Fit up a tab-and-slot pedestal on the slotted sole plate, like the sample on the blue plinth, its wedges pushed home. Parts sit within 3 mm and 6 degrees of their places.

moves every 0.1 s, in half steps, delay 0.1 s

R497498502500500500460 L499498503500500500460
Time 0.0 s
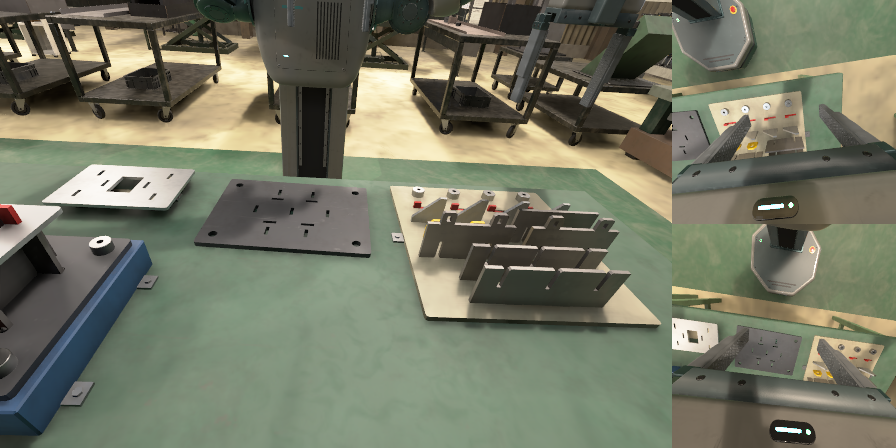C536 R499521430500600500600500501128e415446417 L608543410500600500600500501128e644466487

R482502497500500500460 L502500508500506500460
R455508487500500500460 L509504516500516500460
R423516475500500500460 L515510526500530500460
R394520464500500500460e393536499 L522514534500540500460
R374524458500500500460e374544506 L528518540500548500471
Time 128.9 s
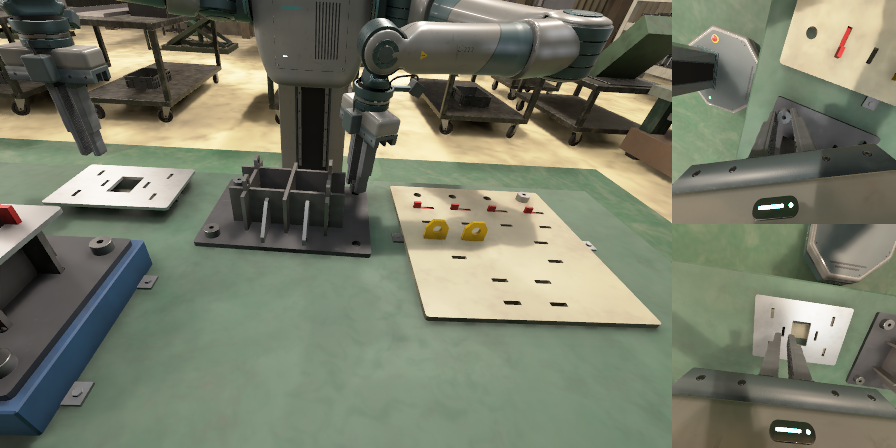C536 R393573392500600500600500500013e333501452 L517590401495599509546511412025e604520411

L503506501
hold
L503502498
L505502497
L505502497497500499500
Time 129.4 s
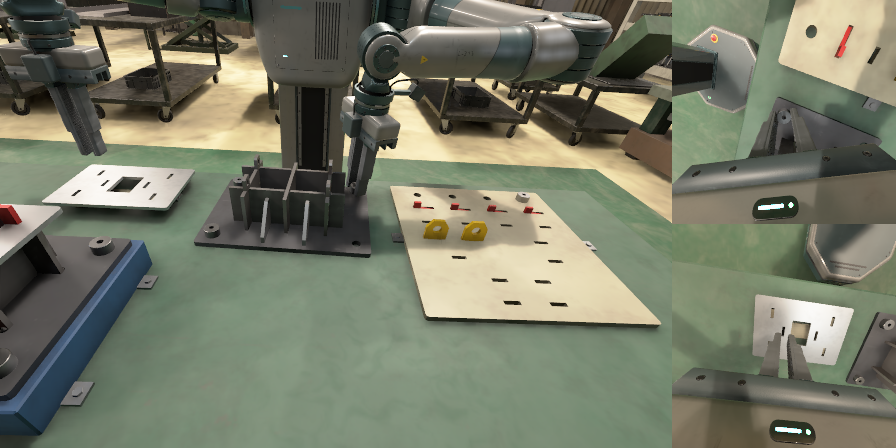C536 R393573392500600500600500500013e333501452 L518592401494599510546511412025e604520412

L505500497496500498500
L503502498491500496500
L503504501489500493500
L501506502486500492500
L499508503486500492500
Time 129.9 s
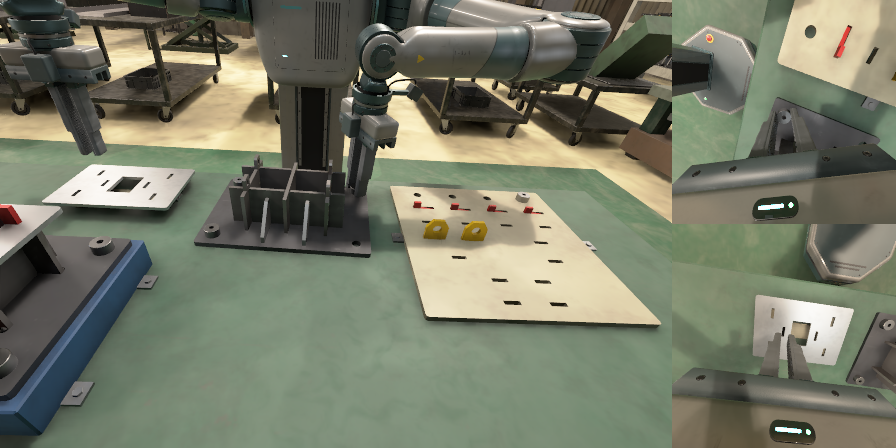C536 R393573392500600500600500500013e333501452 L518592401497600505546505412025e603520411

hold
hold
L501500502497500499500
hold
hold
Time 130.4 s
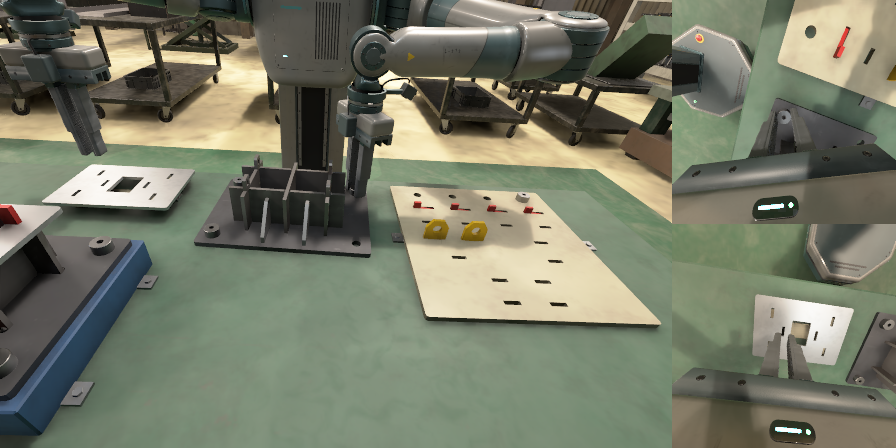C536 R393573392500600500600500500013e333501452 L518593401500600500547500412025e602520410

hold
L501500502500500500515
hold
hold
hold
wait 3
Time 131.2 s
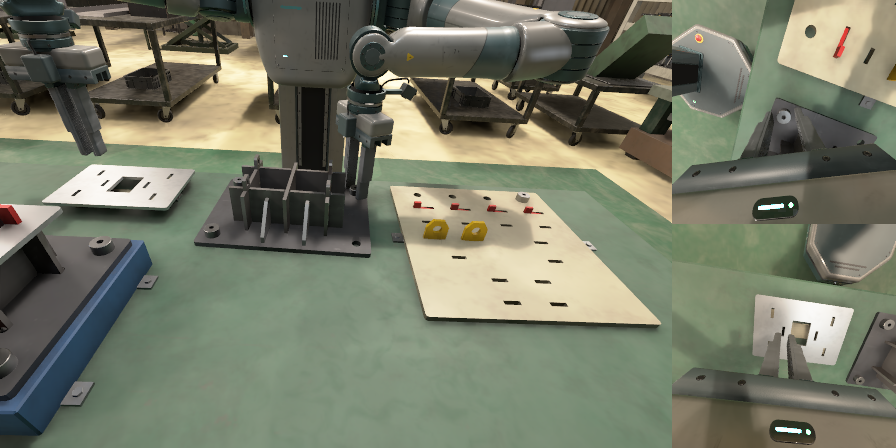C536 R393573392500600500600500500013e333501452 L517593401500600500547500412040e602520410

hold
L505486504
L511464503
L536450502500502500505
L574450504498506501500
L611462505500508500500e597470568
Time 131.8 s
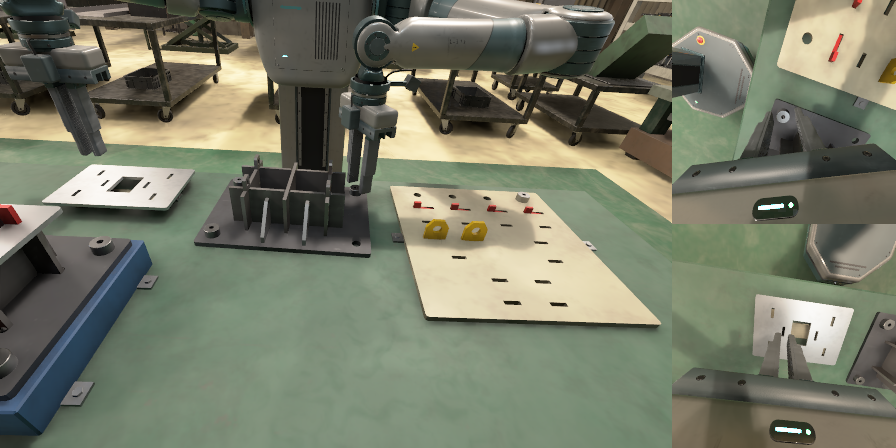C536 R393573392501600500600499500013e333501452 L522587401500600500546500411045e606516412

L638478508500510500500e618476591
L652486507500510500500
L656494507500510500500
L658494506500510500500
L659496507500510500500
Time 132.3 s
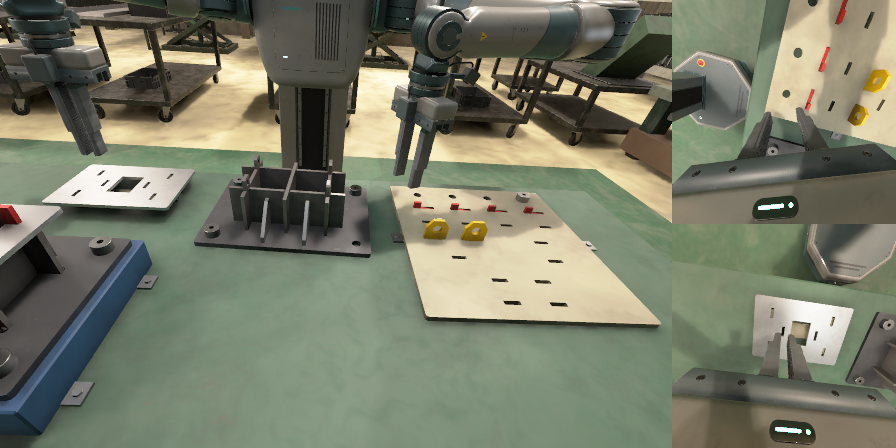C536 R393573392500600500600500500013e333502452 L550584401499600500540500408045e629513433

L659496507500510500500
L659496507501510497500
L659496507501510497500e567490620
L656496507501510497500
L656496507499510498500
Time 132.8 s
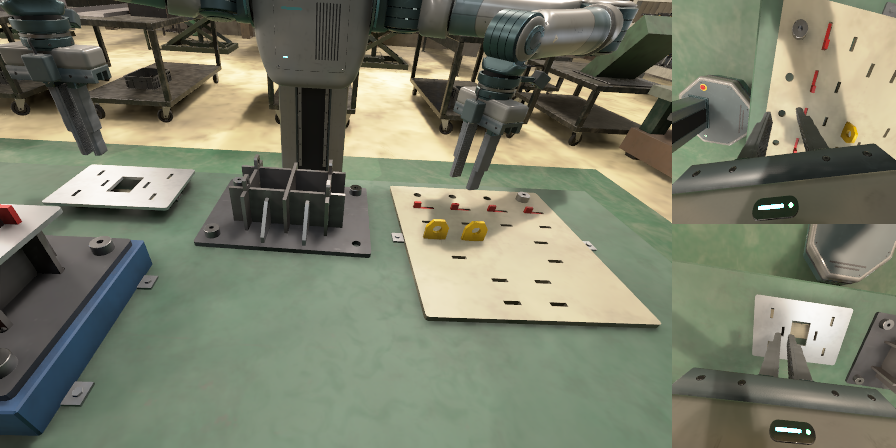C536 R393573392500600500600500500013e333501452 L580584402499600501533501406045e645513457

L656498507499510498500
L647506507499510498500
L629522507499508498500
L595540505499506498500
L558552504
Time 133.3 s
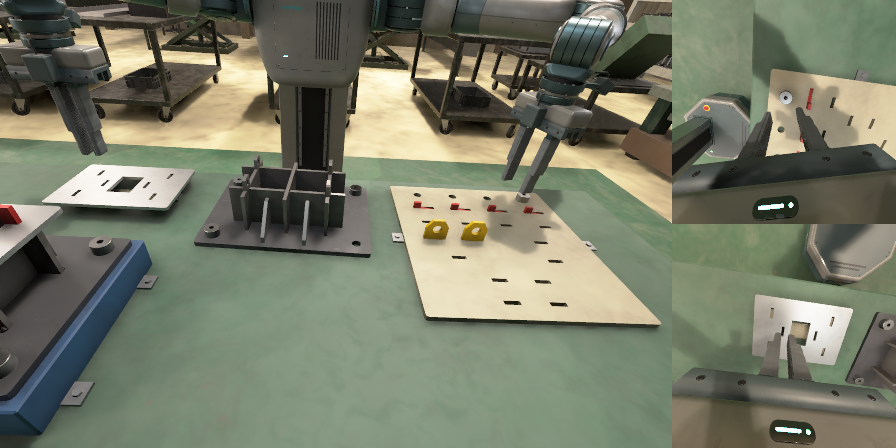C536 R394573392500600500600500500013e333501452 L607586403499600500527501404045e651513475

L527548503
L508532502
hold
L499504503500500500500
hold
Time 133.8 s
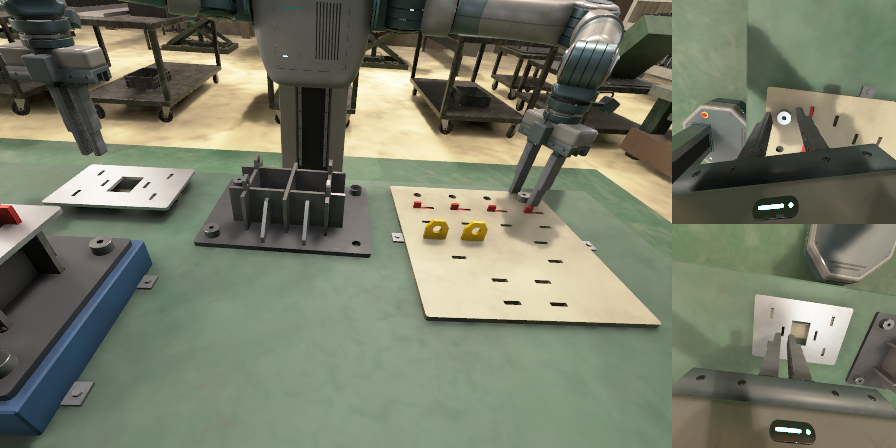C536 R393573392500600500600500500013e333501452 L611593403500600500527500404045e652515477

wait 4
L497496499
L496496500
hold
hold
hold
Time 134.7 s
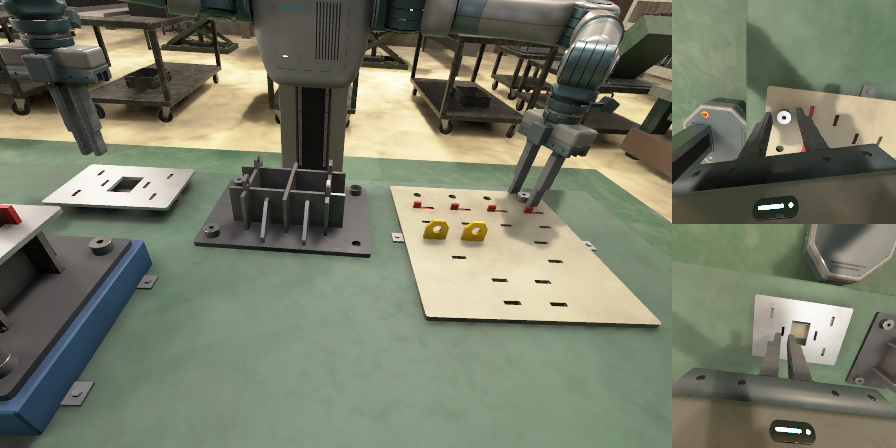C536 R393573392500600500600500500013e333501452 L610593403500600500527501404045e652515476

hold
L501498502500500500460
L501498502500500500460
L501498502500500500466
hold
L498488501
L497466502
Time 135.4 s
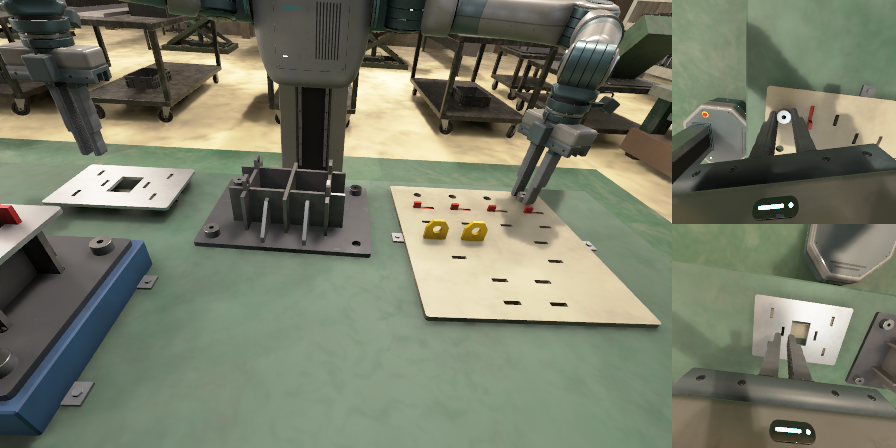C536 R393573392500600500600500500013e333501452 L610593403500600501527501404024e652515476

L480448493
L451438480
L416442463503502501500e477484416
L387454448e463486385
L371466441504502500500e452488369
